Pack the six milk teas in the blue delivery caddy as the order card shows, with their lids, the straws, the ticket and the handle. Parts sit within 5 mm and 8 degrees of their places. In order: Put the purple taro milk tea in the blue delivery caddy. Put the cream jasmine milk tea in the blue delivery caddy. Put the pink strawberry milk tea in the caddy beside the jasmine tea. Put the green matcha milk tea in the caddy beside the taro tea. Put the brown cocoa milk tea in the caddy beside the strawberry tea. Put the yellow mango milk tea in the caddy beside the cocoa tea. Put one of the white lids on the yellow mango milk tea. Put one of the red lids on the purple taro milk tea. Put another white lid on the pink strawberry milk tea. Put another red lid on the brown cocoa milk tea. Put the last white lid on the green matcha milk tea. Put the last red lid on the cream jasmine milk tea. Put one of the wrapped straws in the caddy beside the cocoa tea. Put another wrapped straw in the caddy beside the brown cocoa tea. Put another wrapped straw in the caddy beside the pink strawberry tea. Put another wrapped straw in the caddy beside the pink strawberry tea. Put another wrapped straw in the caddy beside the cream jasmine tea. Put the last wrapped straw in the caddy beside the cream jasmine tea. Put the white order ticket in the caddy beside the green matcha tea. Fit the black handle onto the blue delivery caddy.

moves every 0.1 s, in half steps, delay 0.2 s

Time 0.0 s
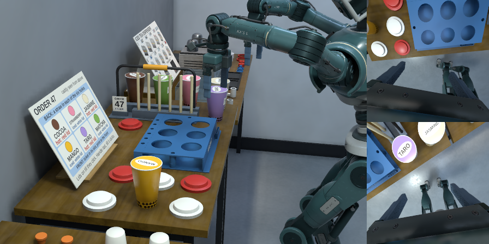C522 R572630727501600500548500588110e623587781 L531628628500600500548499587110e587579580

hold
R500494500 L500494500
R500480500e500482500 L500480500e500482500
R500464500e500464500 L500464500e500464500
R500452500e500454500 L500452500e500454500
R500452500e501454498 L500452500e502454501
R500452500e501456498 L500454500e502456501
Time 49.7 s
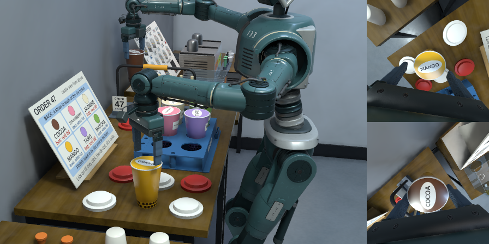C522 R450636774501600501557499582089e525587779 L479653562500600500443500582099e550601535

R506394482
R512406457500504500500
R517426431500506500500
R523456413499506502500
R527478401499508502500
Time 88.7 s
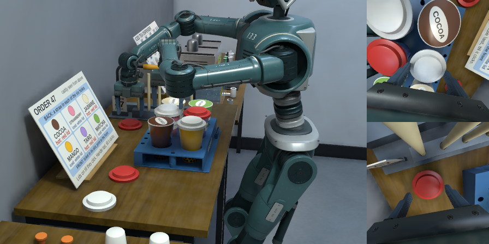C522 R452682709500600501598500482083e505597752 L491653664500600503402499519083e502606588

L455504419
L449512409
L449516409
L450518408
L450518408
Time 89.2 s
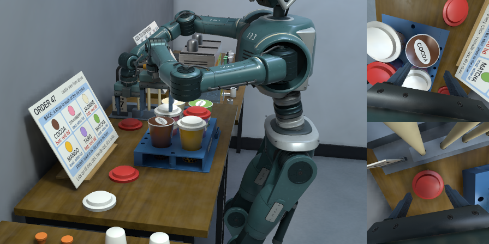C522 R452682709500600501598500482083e505597752 L481651646500600502402499518083e506605576

L450516408
L449518409498498499500
L449522409
L453536415
L459554424
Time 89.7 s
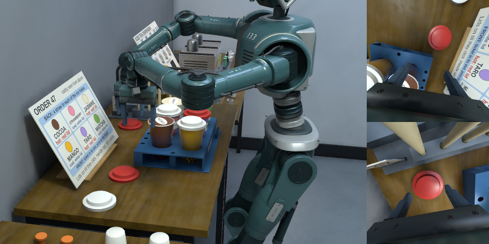C522 R452682709500600501598500482083e505597752 L467656622500600502402500518083e514606563

L468572442
L479586460
L488584479
L494568491
L498540499
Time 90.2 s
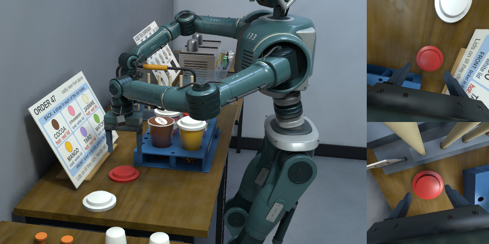C522 R452682709500600501598500482083e505597752 L458674606500600502402500518083e517612559

L502518501
hold
L500498500
hold
hold
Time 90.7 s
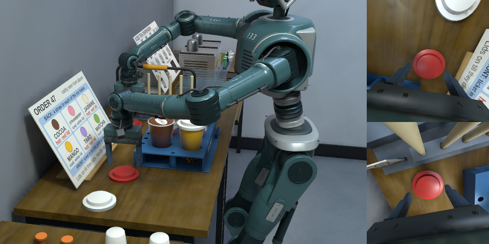C522 R452682709500600501598500482083e505597752 L457681605500600502402500518083e518616560

L500500500
L499508502
L496522502
L495534504500502500497
L496536502500502500496
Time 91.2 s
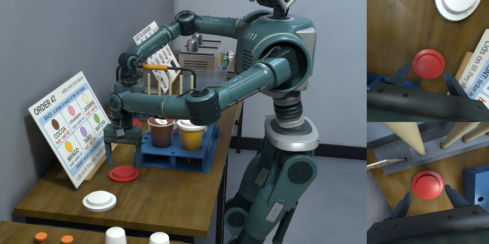C522 R452682709500600501598500482083e505597752 L457682606500600502402500517083e518616560

L499528502
L500514500
hold
hold
L500500500500500500497
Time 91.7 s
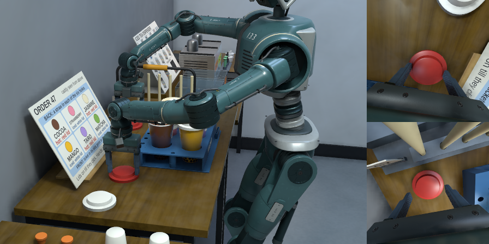C522 R452682709500600501598500482083e505597752 L456689606500600502402500518079e517619562

L500500500500500500496
L500500500500500500497
hold
L500500500500500500497
hold
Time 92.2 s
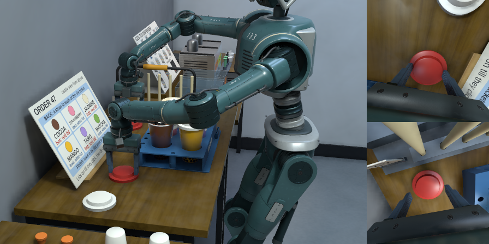C522 R452682709500600501598500482083e505597752 L456689606500600502402500518074e517619562

L500488500
L500468500
L500440500502500501497
L500412500502500501496
L506398505500500500508
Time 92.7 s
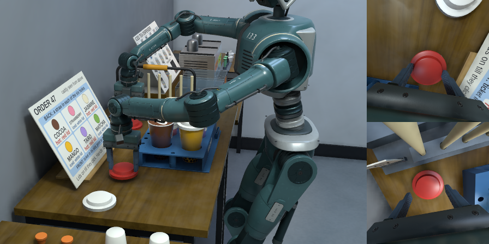C522 R452682709500600501598500482083e505597752 L456684606500600502402499518071e517618562

L515394513500500497508
L529402528e501458491
L546416543500500500500e499460494
L559432555
L571448563500500500508
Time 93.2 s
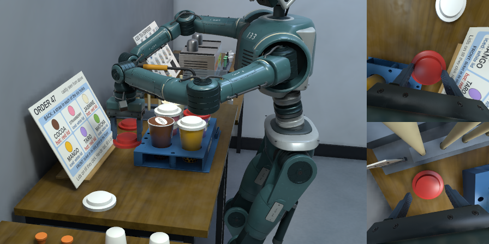C522 R452682709501600501598500482083e505597752 L461658610500600502402499519069e517608558

L574460568
L574466568
L562480557
L544502539501500498508
L522516521
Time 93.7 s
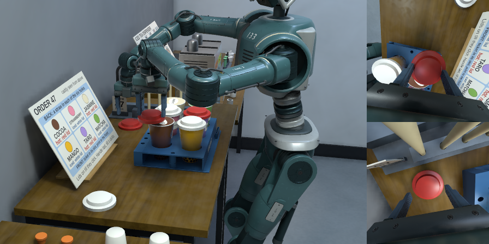C522 R452682709501600501598500482083e505597752 L481646627499600502402499519068e516602559

L509512509
hold
hold
hold
hold
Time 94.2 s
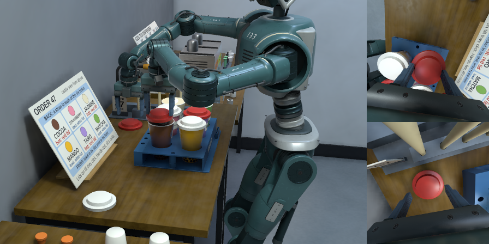C522 R452682709500600501598500482083e505597752 L485648631500600502402500519067e515603561

L500504520499500502500
L502508538
L504516542499500502500
L503520534
L502522518
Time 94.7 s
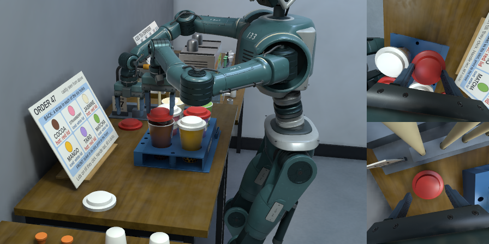C522 R452682709500600501598500482083e505597752 L485648634499600502402499519067e513603564

L500522507500500500509
L500520500500500500509
L500520500500500500509
L500522500500500500509
L500528500499500502509
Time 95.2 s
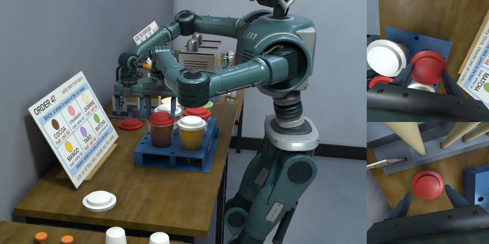C522 R452682709500600501598500482083e505597752 L486654639499600502402499518072e511606567

L498530499500500500500
L498532499500500500509
L498534499
L498530499
L498510499
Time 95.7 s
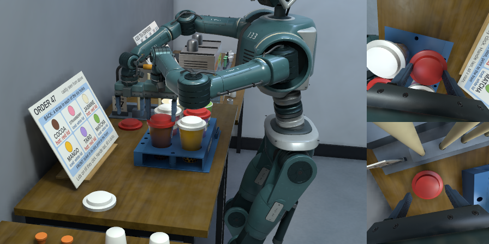C522 R452681709500600501598500482083e505597752 L486656639499600501402499518074e511607567

L498492499
L498488499
L500488500
hold
L500498500500500500497
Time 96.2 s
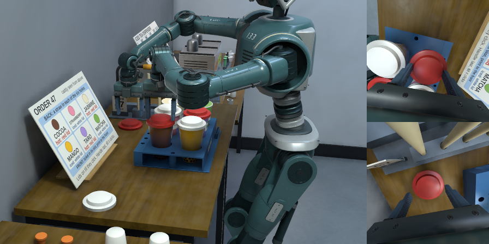C522 R452682709501600501598500482083e505597752 L486655639499600501402499518073e511607567

L500500500500500500496
hold
hold
hold
L500500500500500500513
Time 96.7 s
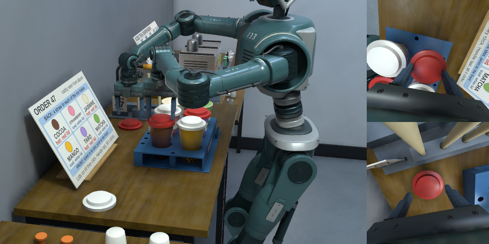C522 R452682709500600501598500482083e505597752 L486654639499600501402498518071e511606567

hold
hold
hold
L498490499
L497472498
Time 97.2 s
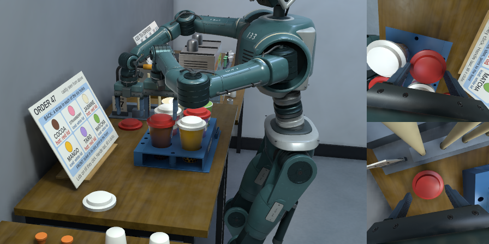C522 R452682709500600501598500482083e505597752 L486654639499600501402498518084e511606567

L486474478
L471496445
L458518421500498497500
L454528413
L454532413
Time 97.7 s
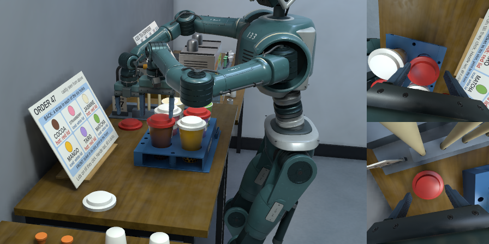C522 R452682709500600501598500482083e505597752 L481651631499600501402498518084e513605564

L457534412
L454532413
L454532413
L455532416500500500500
L456532414
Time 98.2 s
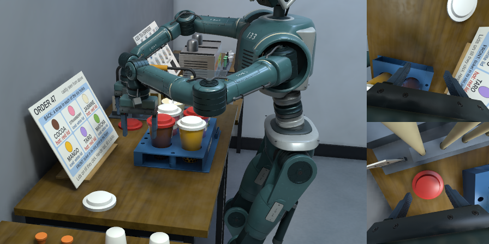C522 R452682709500600501598500482083e505597752 L468660608500600501402499518084e521607554

L454532413
L456532414
L454532413
L453532415
L453532417500500500500
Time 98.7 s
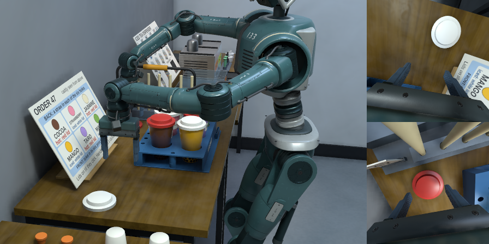C522 R452682709500600501598500482083e505597752 L456668585500600501402499518084e524609551

L457532420
L465536436
L480540466
L492534487
hold
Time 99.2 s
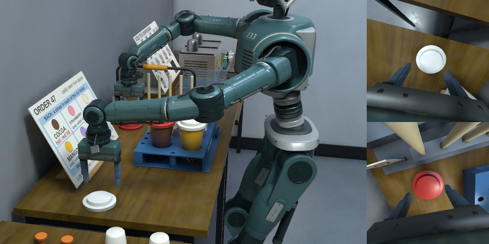C522 R452682709500600501598500482083e505597752 L446677566500600502402500517084e520612556

L500502500
hold
hold
L494518501
L490534500500502500497
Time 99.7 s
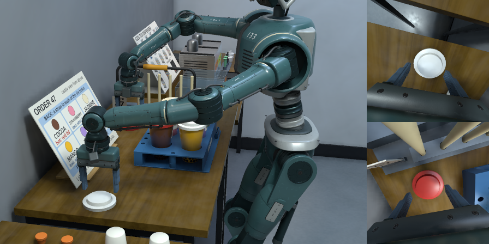C522 R452682709500600501598500482083e505597752 L445681564500600501402499517084e519614558

L492542501
L494536501
L500522500499500502497
hold
hold
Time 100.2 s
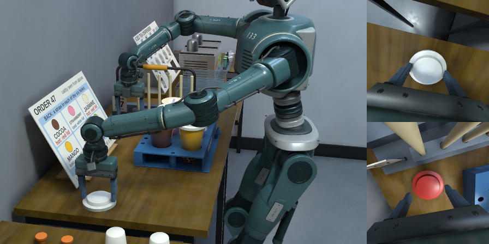C522 R452682709500600501598500482083e505597752 L443689564500600501402500518077e517618562

L500502500501500498497
hold
L500502500498500499497
hold
L500498500
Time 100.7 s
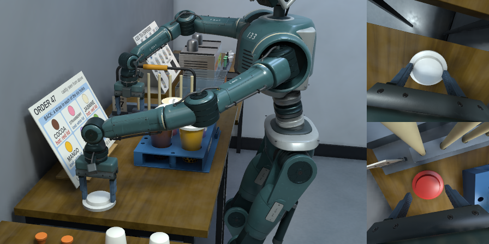C522 R452682709500600501598500482083e505597752 L443689564499600501402499518075e517618562

L500482500
L500458500500498500497
L500428500500498500496
L503406502
L508398513
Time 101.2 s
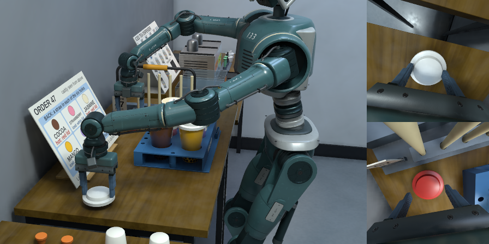C522 R452682709501600501598500482083e505597752 L443684564499600501402499518071e517616561

L517402527e516454474
L531416547501500498497
L542432562501500498496
L551454576500500500508
L555470584500500500508
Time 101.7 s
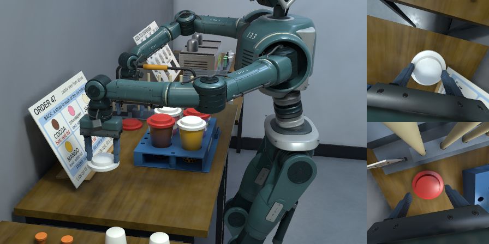C522 R452682709500600501598500482083e505597752 L448659572499600501402499518068e521605554

L556480587
L557482588
L558484591
L558484591
L557484588
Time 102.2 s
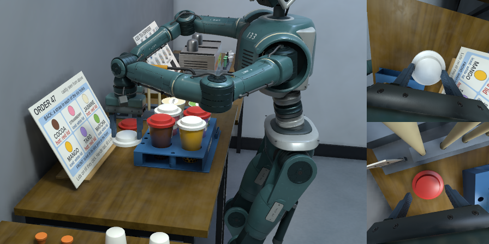C522 R452682709501600501598500482083e505597752 L462651592499600500402499518067e525603550

L557484588
L557484588e478490521
L558484591
L557482588
L557482588502500501500
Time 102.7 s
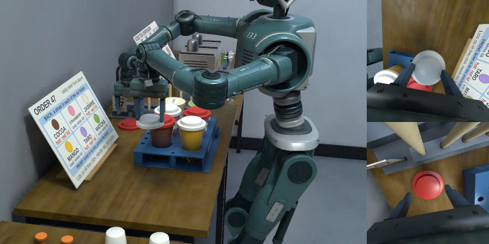C522 R452682709500600501598500482083e505597752 L479647617500600501402499518067e521602554

L556484587
L557484588
L557482588
L559482589
L557484588
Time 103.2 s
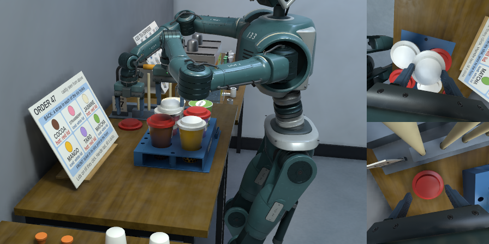C522 R452682709500600501598500482083e505597752 L496642641499600501402499518067e512600565

L557484588
L558482591
L557488588e476478591
L553512580
L544538566
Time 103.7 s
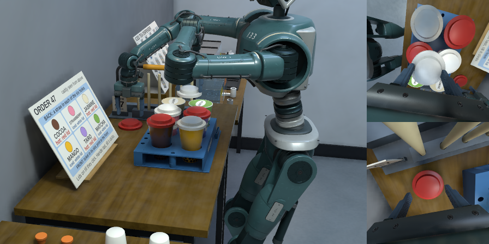C522 R452682709500600501598500482083e505597752 L512638664500600501402500518067e502596588

L527550541502500501500
L510548517
L502528501
L501510498
hold
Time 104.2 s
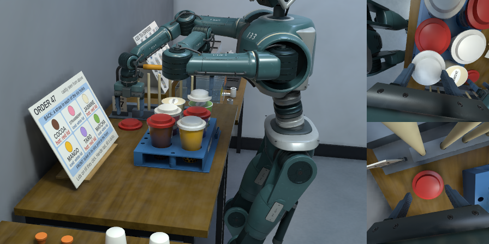C522 R452682709500600501598500482083e505597752 L519646676499600501402499518067e499598604

hold
hold
L501504516
L505508531498500499500
L507516535
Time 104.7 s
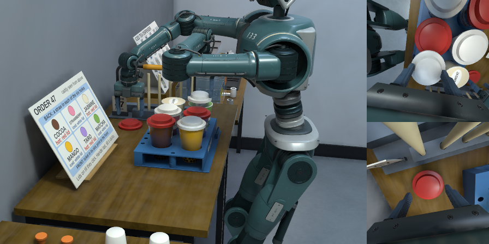C522 R452682709500600501598500482083e505597752 L520648676499600501402499518067e499599603

L505522528
L502524514
L502522504
L500520500502500501509
L500520500500500500509
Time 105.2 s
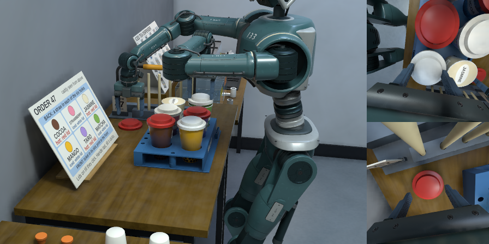C522 R452682709500600501598500482083e505597752 L521653683500600500402500518069e499601611

L500522500500500500509
L500528500500500500509
L500534500
L500534500500500500509
L500534500
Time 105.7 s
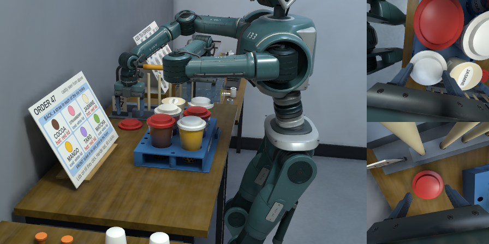C522 R452682709500600501598500482083e505597752 L521656683500600501402500518074e499603611

L498530499
L498512499
L500494500
L500490500
L500490500
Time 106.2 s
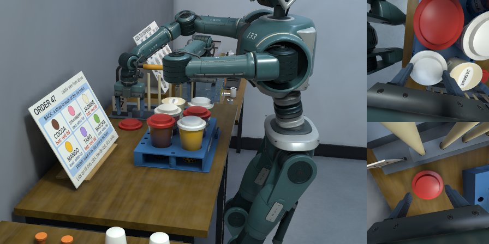C522 R452682709500600501598500482083e505597752 L521656683500600501402500518075e499604610

hold
hold
L500498500500500500497
L500500500
hold
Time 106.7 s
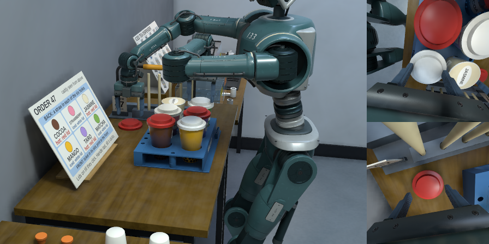C522 R452682709500600501598500482083e505597752 L521655683500600501402500518073e499603610

hold
L500500500500500500511
hold
hold
hold
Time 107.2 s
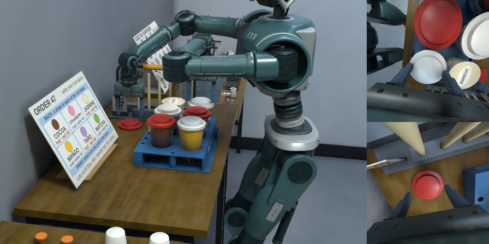C522 R452682709500600501598500482083e505597752 L521655683500600501402500518080e499603610

L498488499
L498470496
L486466475504500498500
L469478441511500498500
L455492416517500497500
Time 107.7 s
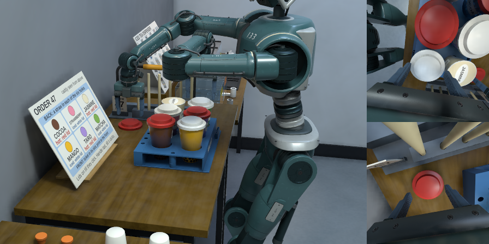C522 R452682709500600501598500482083e505597752 L521651682500600501402500518083e499601610

L452500409518500496500
L450504408515500496500
L450504408517500497500
L450504408518500496500
L452502406518500496500
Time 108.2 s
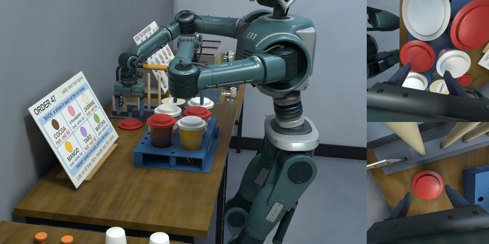C522 R452682709500600501598500482083e505597752 L508649660502599516402499518083e504604580

L450502405517500497500
L449502407517500497500
L450504408517500497500
L452504409518500496500
L450502408518502496500
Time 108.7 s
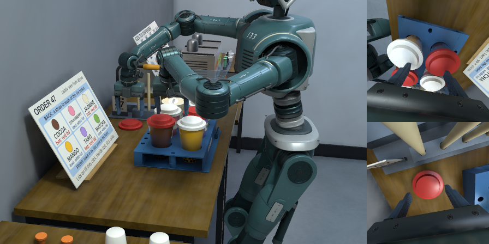C522 R452682709500600501598500482083e505597752 L494649635505594533402499518083e523608552

L449500409517502497500
L450502408517500497500
L450502408517500497500
L451506411517500497500
L453514412517500497500
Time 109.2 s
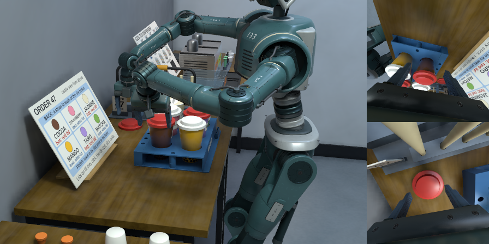C522 R452682709500600501598500482083e505597752 L481650611508588548402500518083e537609542

L463526432512500497500
L478540462506500499500e494508505
L492536487e499502502
L500518497
L500504500500500500500
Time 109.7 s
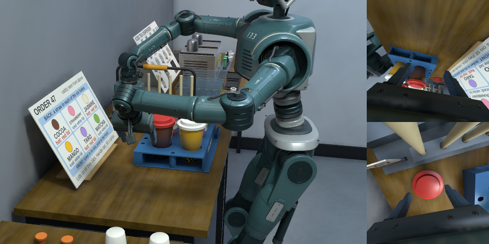C522 R452682709500600501598500482083e505597752 L471656594510582557402500518083e538611542

hold
hold
R500510500
R500522500
R500532500
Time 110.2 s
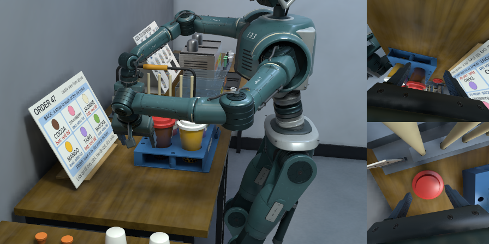C522 R452682709500600501598500482083e505597752 L471657594510582557402500518083e538611542

R498534499500498500497
R500532500
R500526500
R501516498502500501497
hold
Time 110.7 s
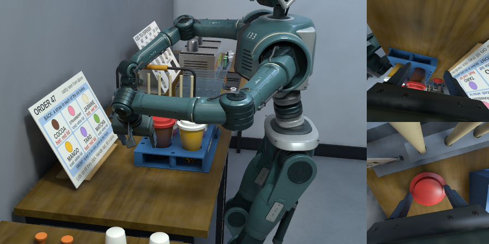C522 R452689709500600501599500483080e505601750 L471657594510582557402500518083e538611542

R500502500500500500500
R500502500500500500497
R500502500500500500500
R500498500
R500482500500500500497
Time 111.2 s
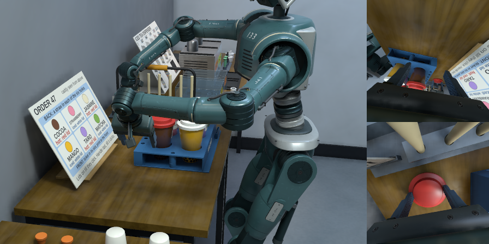C522 R452691709500600501599500483075e505602750 L471657594510582557402500518083e538611542

R500460500
R504432498
R511414498500500500497
R521406498
R531404495
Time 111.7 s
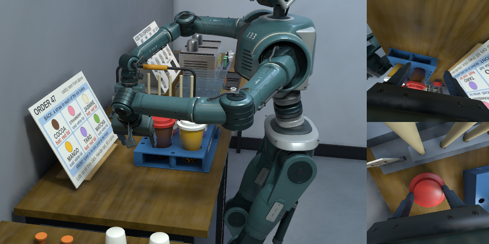C522 R452683709500600501599500483072e505598752 L471657594510582557402500518083e538611542

R546410491e521438525
R557418489500500500497
R569434483500500500496
R581448477500500500508
R589464473501500498508
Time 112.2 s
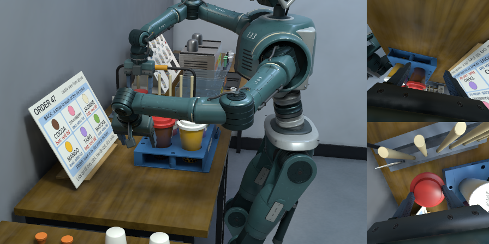C522 R464657706500600501599500483069e511582759 L471657594510582557402500518083e538611542

R589478468
R592488465
R589496465e507480500
R569500473e503482495
R548502481
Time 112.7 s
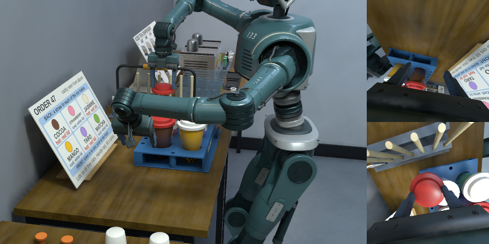C522 R488650698500600501599500483068e516575764 L471657594510582557402500518083e538611542

R524500490500500500508
R508500496
hold
hold
hold
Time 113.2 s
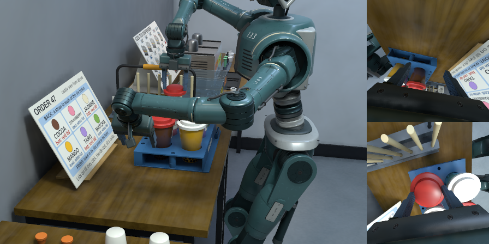C522 R497650695500600502599500483067e516572763 L471657594510582557402500518083e538611542

R497504483498500499500
R496508468496500499500
R496514465
R495520472
R497522483
